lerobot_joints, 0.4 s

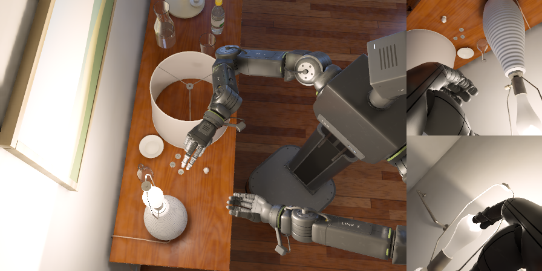R joints 33 56 -14 129 37 -56 35, 552 -234 517, 67 18 -72, 69 19 69, 81, tips 12 -8 104, 20 87 105, 5 88 105, -9 34 56, -18 32 50. L joints 131 26 -130 104 -10 8 -21, 568 -50 532, 67 -74 7, 26 33 91, 57, tips 13 -5 104, 18 -74 105, 3 -74 105, -10 -74 102, -22 -74 92. Torso joints 945. Camera 743 23 1554, -24 -27 -93, -76 65 1
{"right_j1.pos": 33.4, "right_j2.pos": 56.0, "right_j3.pos": -13.7, "right_j4.pos": 129.2, "right_j5.pos": 37.0, "right_j6.pos": -55.5, "right_j7.pos": 34.7, "right_grip.pos": 100, "right_thumb_x.pos": 12.4, "right_thumb_y.pos": -7.6, "right_thumb_z.pos": 104.0, "right_index_x.pos": 20.0, "right_index_y.pos": 86.8, "right_index_z.pos": 105.1, "right_middle_x.pos": 4.9, "right_middle_y.pos": 88.3, "right_middle_z.pos": 105.4, "right_ring_x.pos": -8.6, "right_ring_y.pos": 33.5, "right_ring_z.pos": 55.5, "right_little_x.pos": -18.2, "right_little_y.pos": 32.4, "right_little_z.pos": 50.3, "left_j1.pos": 130.9, "left_j2.pos": 25.7, "left_j3.pos": -130.1, "left_j4.pos": 104.4, "left_j5.pos": -10.4, "left_j6.pos": 7.7, "left_j7.pos": -20.7, "left_grip.pos": 70, "left_thumb_x.pos": 12.5, "left_thumb_y.pos": -4.8, "left_thumb_z.pos": 104.1, "left_index_x.pos": 17.6, "left_index_y.pos": -73.8, "left_index_z.pos": 105.2, "left_middle_x.pos": 3.3, "left_middle_y.pos": -74.0, "left_middle_z.pos": 105.4, "left_ring_x.pos": -10.1, "left_ring_y.pos": -74.1, "left_ring_z.pos": 102.0, "left_little_x.pos": -22.4, "left_little_y.pos": -74.0, "left_little_z.pos": 92.0, "t1.pos": 945.2}

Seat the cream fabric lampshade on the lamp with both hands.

{"right_j1.pos": 5.9, "right_j2.pos": 67.6, "right_j3.pos": 6.5, "right_j4.pos": 129.0, "right_j5.pos": 43.7, "right_j6.pos": -38.6, "right_j7.pos": 32.8, "right_grip.pos": 87, "right_thumb_x.pos": 12.4, "right_thumb_y.pos": -1.1, "right_thumb_z.pos": 104.4, "right_index_x.pos": 19.9, "right_index_y.pos": 80.8, "right_index_z.pos": 105.6, "right_middle_x.pos": 4.9, "right_middle_y.pos": 82.2, "right_middle_z.pos": 105.4, "right_ring_x.pos": -8.7, "right_ring_y.pos": 33.6, "right_ring_z.pos": 55.4, "right_little_x.pos": -17.2, "right_little_y.pos": 32.3, "right_little_z.pos": 50.0, "left_j1.pos": 123.0, "left_j2.pos": 22.8, "left_j3.pos": -126.8, "left_j4.pos": 106.0, "left_j5.pos": -3.9, "left_j6.pos": 2.4, "left_j7.pos": -14.1, "left_grip.pos": 55, "left_thumb_x.pos": 12.6, "left_thumb_y.pos": -16.2, "left_thumb_z.pos": 104.1, "left_index_x.pos": 17.5, "left_index_y.pos": -67.1, "left_index_z.pos": 105.2, "left_middle_x.pos": 3.3, "left_middle_y.pos": -70.6, "left_middle_z.pos": 105.4, "left_ring_x.pos": -10.1, "left_ring_y.pos": -69.7, "left_ring_z.pos": 102.0, "left_little_x.pos": -22.7, "left_little_y.pos": -71.7, "left_little_z.pos": 91.6, "t1.pos": 945.2}
